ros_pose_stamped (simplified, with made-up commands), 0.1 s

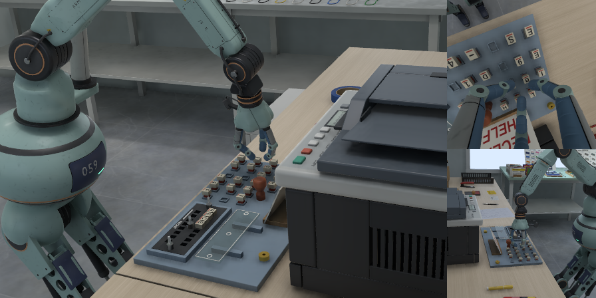R 474 149 86, 0 20 -98, 78 61 13, 27, tips 0 -21 146, 19 11 146, -19 11 146. Base. Camera 1126 -1231 811, -44 80 -42, 89 44 -9
pose: {position: {x: 0.4739, y: 0.1486, z: 0.0864}, orientation: {x: -0.431, y: -0.897, z: -0.092, w: 0.044}}
gripper: {position: 0.0274}
thumb: {thumb_x: 0.0000, thumb_y: -0.0213, thumb_z: 0.1464}
index: {index_x: 0.0190, index_y: 0.0112, index_z: 0.1462}
middle: {middle_x: -0.0188, middle_y: 0.0109, middle_z: 0.1463}
base: {forward: 0.0000, left: 0.0000, turn_left: 0.000}

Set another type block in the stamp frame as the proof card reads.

pose: {position: {x: 0.4788, y: 0.1915, z: 0.0784}, orientation: {x: -0.482, y: -0.869, z: -0.097, w: 0.056}}
gripper: {position: 0.0271}
thumb: {thumb_x: 0.0000, thumb_y: -0.0214, thumb_z: 0.1464}
index: {index_x: 0.0191, index_y: 0.0113, index_z: 0.1461}
middle: {middle_x: -0.0186, middle_y: 0.0109, middle_z: 0.1464}
base: {forward: -0.0001, left: 0.0002, turn_left: 0.000}
